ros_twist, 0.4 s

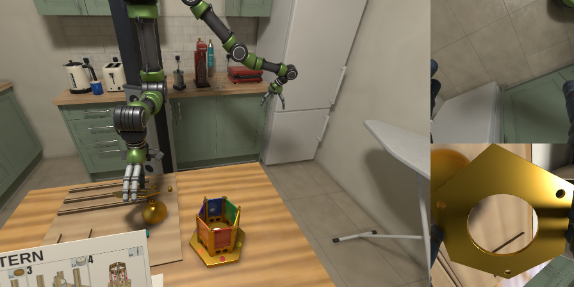R 225 -603 1001, 19 -54 -82, 36 -74 57, 124, tips 0 -71 145, 12 70 146, -12 70 146. L 567 399 953, 0 0 -100, -100 0 0, 126, tips 0 75 145, 12 -74 147, -12 -74 147. Base. Camera 601 -964 1484, -26 80 -54, 95 31 1

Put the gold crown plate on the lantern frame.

right_twist: {linear: {x: 0.262, y: 0.011, z: 0.081}, angular: {x: 0.40, y: -0.67, z: -0.65}}
right_gripper: {position: 0.109}
right_thumb: {thumb_x: 0.000, thumb_y: 0.000, thumb_z: 0.000}
right_index: {index_x: 0.000, index_y: 0.000, index_z: 0.000}
right_middle: {middle_x: 0.000, middle_y: 0.000, middle_z: 0.000}
left_twist: {linear: {x: 0.000, y: 0.000, z: 0.000}, angular: {x: 0.00, y: 0.00, z: 0.00}}
left_gripper: {position: 0.126}
left_thumb: {thumb_x: 0.000, thumb_y: 0.000, thumb_z: 0.000}
left_index: {index_x: 0.000, index_y: 0.000, index_z: 0.000}
left_middle: {middle_x: 0.000, middle_y: 0.000, middle_z: 0.000}
cmd_vel: {linear: {x: 0.000, y: 0.000}, angular: {z: 0.000}}
